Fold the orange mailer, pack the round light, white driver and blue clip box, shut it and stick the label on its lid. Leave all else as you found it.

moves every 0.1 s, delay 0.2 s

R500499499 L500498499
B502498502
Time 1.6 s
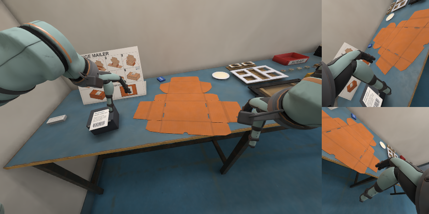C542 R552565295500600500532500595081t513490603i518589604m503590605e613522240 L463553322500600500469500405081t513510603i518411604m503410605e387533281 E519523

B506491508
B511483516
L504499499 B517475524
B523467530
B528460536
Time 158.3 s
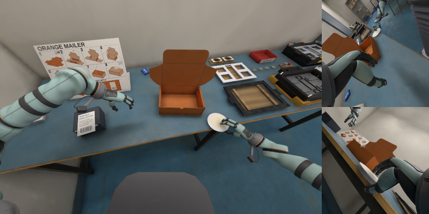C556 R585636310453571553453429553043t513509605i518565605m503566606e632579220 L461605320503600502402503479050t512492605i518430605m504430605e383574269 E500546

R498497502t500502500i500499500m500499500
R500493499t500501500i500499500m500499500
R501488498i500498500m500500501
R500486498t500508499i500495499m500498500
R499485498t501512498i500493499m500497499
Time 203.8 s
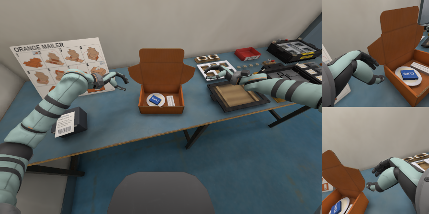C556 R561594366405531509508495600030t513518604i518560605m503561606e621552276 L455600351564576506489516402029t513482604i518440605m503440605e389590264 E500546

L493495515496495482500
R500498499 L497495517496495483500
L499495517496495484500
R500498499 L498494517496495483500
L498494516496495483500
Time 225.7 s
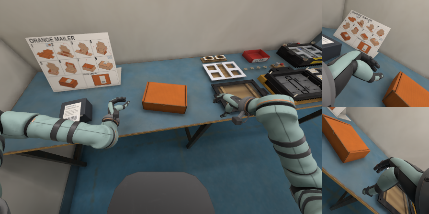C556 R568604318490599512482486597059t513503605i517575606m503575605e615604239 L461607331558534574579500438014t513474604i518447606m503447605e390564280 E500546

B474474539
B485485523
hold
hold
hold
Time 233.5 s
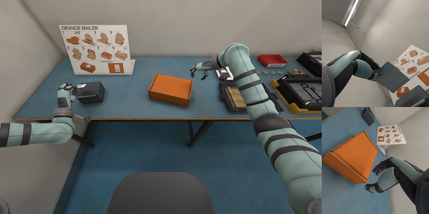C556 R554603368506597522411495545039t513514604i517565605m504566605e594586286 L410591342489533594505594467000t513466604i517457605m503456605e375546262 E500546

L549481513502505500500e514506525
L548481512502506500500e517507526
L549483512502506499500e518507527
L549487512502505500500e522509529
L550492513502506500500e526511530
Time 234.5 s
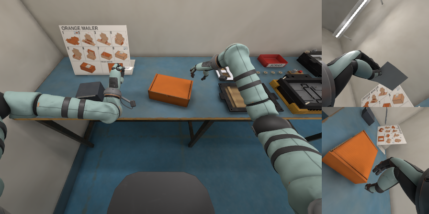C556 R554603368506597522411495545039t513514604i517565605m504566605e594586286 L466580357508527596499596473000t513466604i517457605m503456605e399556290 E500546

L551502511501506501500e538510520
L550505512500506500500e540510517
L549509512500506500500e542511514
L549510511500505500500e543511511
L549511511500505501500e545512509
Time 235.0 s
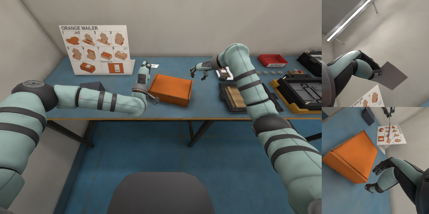C556 R554603368506597522411495545039t513514604i517565605m504566605e593587285 L495584364518526595496597474000t513466604i517457605m503456605e420562301 E500546

L549511512500506501500e545512506
L549512512500506500500e547512502
L545511510500505500500e545511499
L527505505e528506498
L508500501500502500500
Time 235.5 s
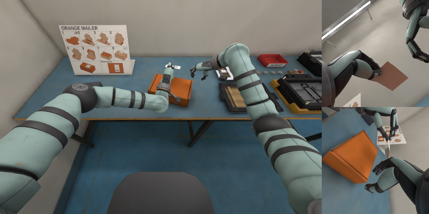C556 R553603368506597522411495545039t513514604i517565605m504566605e593586285 L523590370526526593493597475000t513466604i517457605m503456605e445569303 E500546

hold
hold
L498499499
hold
L498499499
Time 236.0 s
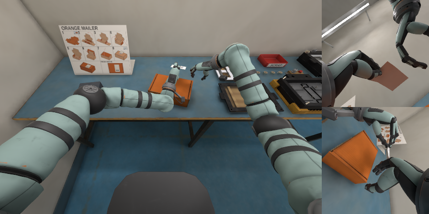C556 R554603368506597522411495545039t513514604i517565605m504566605e594586285 L525591371528526592492597476000t513466604i517457605m503456605e448569303 E500546

hold
hold
hold
L497509491
L496520483
L496519481
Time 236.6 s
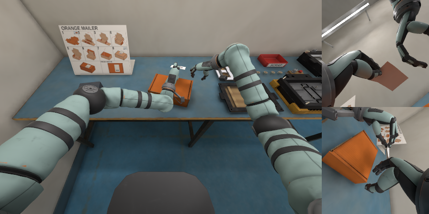C556 R553603368506597522411495545039t513514604i517565605m504566605e593586285 L524591371528526593492597476000t513466604i517457605m503456605e447570302 E500546

L495514482
L494512484499500500500
R496498500 L495513485498500501500e497505497
R483501504 L496515487496500501500e498504498
R469503509 L496515489494500502500
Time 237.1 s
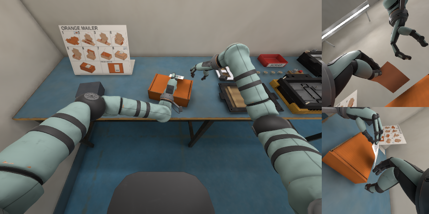C556 R553603368506597522411495545039t513514604i517565605m504566605e593586286 L522601361528527592492596474000t513466604i517457605m503456605e444576300 E500546

R462504511 L496515491493500502500
R461504511500500499500 L497513493492500502500
R463506510 L498509495491500503500
R467508509 L498505497491500503500
R475516506 L499503498489500503500
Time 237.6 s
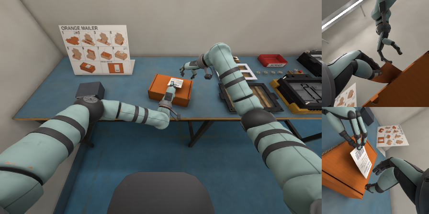C556 R536606374507597522411496545039t513514604i517565605m504566605e580585292 L521611357527540588488592462000t513466604i517457605m503456605e442578299 E500546

R484521503 L500501499489500503500
R493517501 L500499498493500502500
R498510499 L500499498t500495498i500502499m500501500
R500507498 Lt500498500i500501500
R500505498 Lt500501500i500499500m500499500
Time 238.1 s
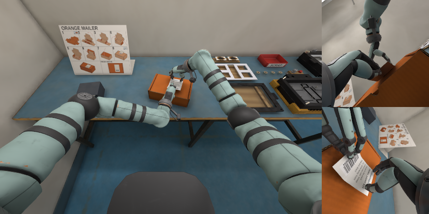C556 R527615377507597522411496545039t513514604i517565605m504566605e573586293 L521613356524554580484584448000t513466604i517457605m503456605e440575300 E500546

R500505499 Lt500501500i500499500m500499500
R501505500 Lt500502500i500498500m500498500
Lt500503500i500497500m500497500
Rt503500500 L499498499t500506500i500493500m500493500
L497498492499500500500t500513500i500488500m500488500e497496501
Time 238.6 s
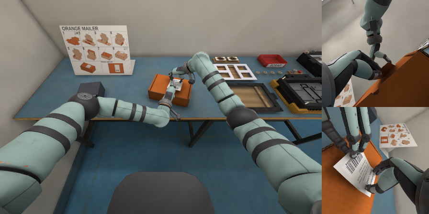C556 R526616378507597522411496545040t511513604i517565605m504566605e573586294 L521613357524554580484584448002t513468605i517454605m503454605e440575301 E500546

Rt503499501i500501501 L494497485498500501500t500505500i500498500m500498500
Rt502499501 L492494481496500502500t498508499i500496500m500496500
L493493482494500502500t499508500i500493500m500493500
Ri501501500 L497495490t500511500i500487500m500487500
L500498497t500508500
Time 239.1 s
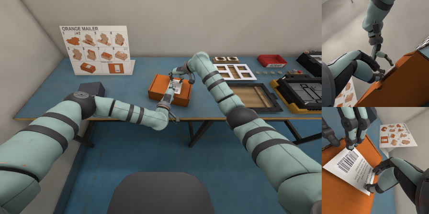C556 R527616378507597522411496545039t512514604i517565606m504566605e573586294 L518612350524558578483581444018t513478604i517447605m503447605e436573302 E500546

Lt500504500
hold
Ri501501500
Rt503498501
L500499501
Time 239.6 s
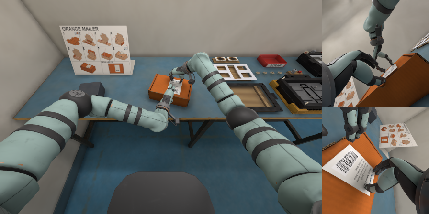C556 R526616378507597522411497545039t512514604i518565605m504566605e573586294 L518612349523560577482580443040t513487605i517435606m503435606e436573302 E500546

L501499501
Ri500501500
Rt503498501
Ri499501500
hold
R501501496t503497500i499499500 L489496502t500505500i500495500m500495500
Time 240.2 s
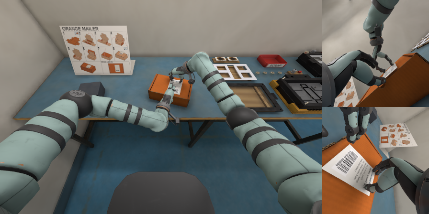C556 R526616378508597522411497545040t512514605i518566605m504566605e573586294 L518612349523560577482580443040t513487605i517435606m503435606e436573302 E500546

R499494489i500499500 L470491504501500499500t500510500i500489500m500489500
R496490483 L457488505503500499500t500515500i500484500m500485500e462485497
R494491479t500499500 L452487504503500499500t500516500i500487500m500484500e461483494
R495500480t498501500 L452486504503499499500i500490499e460484491
R496510485t498502500 L452487504503499499500e462484488
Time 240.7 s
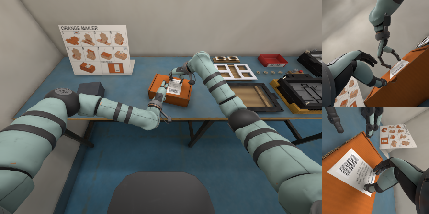C556 R525614371507597522411496545042t515511605i518566605m504566605e576589290 L501607350524558578483582445069t512501605i517420606m503420606e420567299 E500546

R498512492 L453489506503500499500
L454488507
R500501495 L454489506502500500500
R498493490t503502500 L453489506503500500500
R496489485 L453488506503500499500e474483481
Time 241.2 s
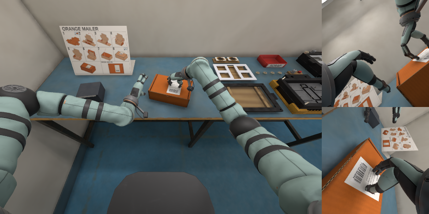C556 R524617368507597522411496545041t510512605i518566605m504566605e577593288 L478601354525554580484584448079t513506604i517415605m503414606e400558292 E500546

R495491481t501501500 L454487505503499499500
R496500481e500510492 L465489503502499499500
R497510485 L484494501
R498512492t500499500 L497498500
R500506497
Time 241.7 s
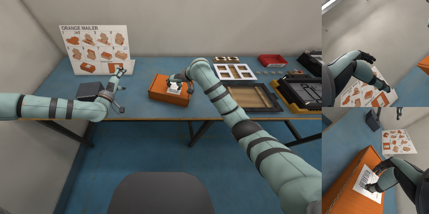C556 R521616358507597522411496545040t513514605i518566605m504566605e579597284 L455596357525550583486586452079t513507604i517415605m503414606e389550282 E500546

hold
Rt502499500
Rt503499500
hold
R502503500
Rt504499500
hold
L502498499
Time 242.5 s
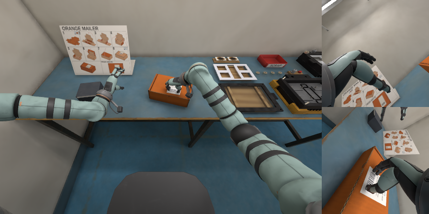C556 R521617358507597522411496545040t511513604i518566605m504566605e579598284 L455596357525550583486586452079t513507604i517415605m503414606e388550282 E500546

Rt505499501
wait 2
R505483498t506493501i500506500m500506501
R511465496499501501500t506485500i499514499m500511500
R523464489498504504500t500483500i500517500m500516500 L501498499
R536474482497506507500t497485499i500512500m500515499
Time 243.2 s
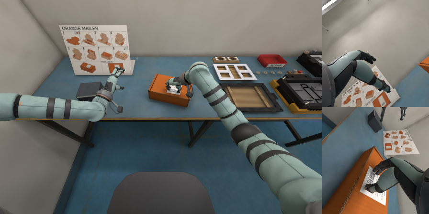C556 R522612357507597522411496545046t516510605i518569606m504568606e582595285 L456596357525550583486586452079t513507604i517415605m503414606e389550282 E500546

R544480479497507508500t496492499i500507500m500510500
R547482478496508508500i500503500e534502478
R547483478496508508500e533500477
R547484479496507507500e533497475
R547484478495507507500e533495474
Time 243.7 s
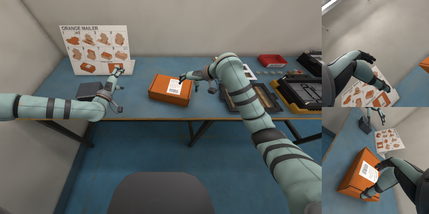C556 R542599347496599516418488556079t513493604i518585605m503585605e600595274 L455596357525550583486586452079t513507604i517415605m503414606e388550282 E500546

R544485479496507507500
R527491487497504505500
R510496495
hold
hold
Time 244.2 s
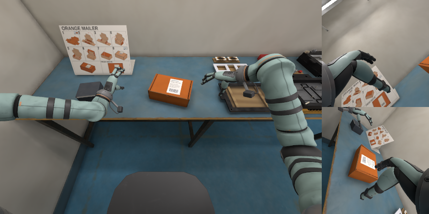C556 R562593338487598512426482565080t513493604i518585605m503586605e612593264 L455596357525550583486586452079t513507604i517415605m503414606e388550282 E500546

hold
R500498499
hold
hold
hold
